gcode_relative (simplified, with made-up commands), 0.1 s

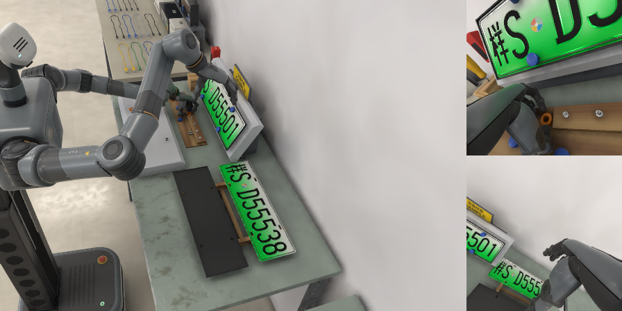R 629 -53 488, 0 0 -100, 100 0 0, 96, tips 17 -13 122, 29 106 123, 6 107 125, -18 107 121. L 637 475 9, 11 -15 -98, -82 -57 0, 15, tips 17 -25 108, 26 -68 109, 6 -44 75, -13 -40 66. Base. Camera 388 -1045 1209, 23 69 -69, 97 -23 9

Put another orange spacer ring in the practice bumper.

T2 G91 G1 X0.0 Y0.0 Z0.0 A0.0 B0.0 C0.0 S8.3
T2 M100 (thumb) 0.0 -2.0 0.0
T2 M100 (index) -1.0 3.0 0.0
